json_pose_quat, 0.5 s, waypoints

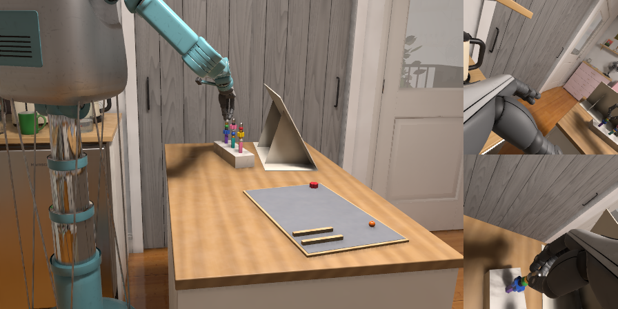R 444 -405 155, 0 0 -100, 100 -5 0, 5, tips 15 38 124, 24 57 125, 7 59 125. L 326 252 299, -8 -92 -37, -99 4 12, 96, tips 15 12 123, 21 -106 124, 4 -106 125. Base. Camera -1132 -957 463, 91 31 -27, 32 -95 2
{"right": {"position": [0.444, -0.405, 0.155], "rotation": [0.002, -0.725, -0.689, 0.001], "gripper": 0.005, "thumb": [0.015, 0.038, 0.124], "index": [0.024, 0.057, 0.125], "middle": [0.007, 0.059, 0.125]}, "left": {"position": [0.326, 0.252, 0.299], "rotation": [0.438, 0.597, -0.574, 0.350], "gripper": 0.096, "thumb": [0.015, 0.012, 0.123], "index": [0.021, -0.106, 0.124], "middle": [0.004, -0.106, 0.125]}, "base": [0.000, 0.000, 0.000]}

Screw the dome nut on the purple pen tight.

{"right": {"position": [0.446, -0.406, 0.156], "rotation": [0.001, -0.974, -0.227, 0.001], "gripper": 0.000, "thumb": [0.016, 0.047, 0.121], "index": [0.023, 0.052, 0.123], "middle": [0.006, 0.054, 0.122]}}
